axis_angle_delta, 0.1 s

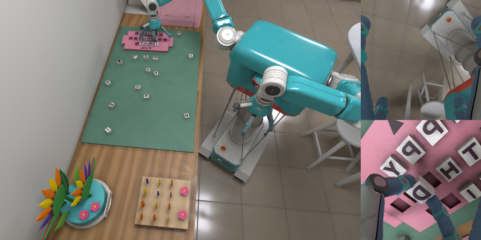R 73 -722 55, 1 1 -100, -85 -53 -1, 22, tips 0 -18 123, 89 0 114, 0 18 123, -89 0 114. L 417 34 271, 0 0 -100, 0 -100 0, 126, tips 0 73 123, 73 0 123, 0 -73 123, -73 0 123. Base. Camera 929 49 983, -42 -28 -86, -58 82 2

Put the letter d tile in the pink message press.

right position: -0.9 -0.9 -0.3; rotation: -0.76 0.64 0.15 0.2; gripper: 0.7; thumb: 0.0 0.2 -0.1; index: 0.0 0.0 0.0; middle: 0.0 -0.3 -0.2; ring: 0.0 0.0 0.0
left position: 0.0 0.0 0.0; rotation: 0.17 0.98 -0.13 0.1
base: 0.0 0.0 0.0
